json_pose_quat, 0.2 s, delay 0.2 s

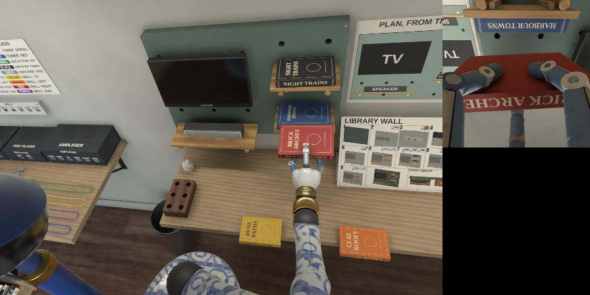R 519 -301 368, 99 2 12, -8 87 49, 34, tips 0 -29 147, 25 11 148, -16 11 143. Base. Camera -195 -310 1186, 63 27 -73, 20 -96 -18
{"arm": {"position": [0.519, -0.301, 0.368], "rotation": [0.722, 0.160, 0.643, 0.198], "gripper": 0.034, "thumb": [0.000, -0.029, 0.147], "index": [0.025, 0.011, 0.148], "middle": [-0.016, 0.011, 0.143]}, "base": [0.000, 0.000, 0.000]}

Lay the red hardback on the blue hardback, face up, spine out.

{"arm": {"position": [0.548, -0.285, 0.384], "rotation": [0.732, 0.155, 0.634, 0.197], "gripper": 0.019, "thumb": [0.000, -0.025, 0.146], "index": [0.017, 0.018, 0.147], "middle": [-0.003, 0.002, 0.135]}}
